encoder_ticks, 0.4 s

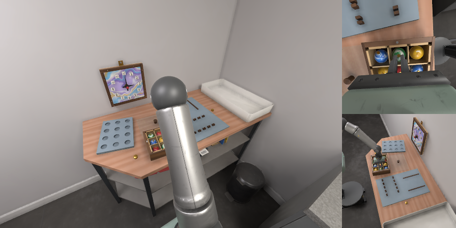R joints 5 35 -18 103 -1 41 78, 523 -212 72, -2 -20 -98, -99 11 0, 9. Torso joints 530. Camera 8 110 704, 69 -37 -62, -47 -88 0
2103,2445,1838,3220,2032,2512,2930,9,530

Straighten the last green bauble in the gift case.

2062,2449,1809,3228,2000,2502,2972,8,530
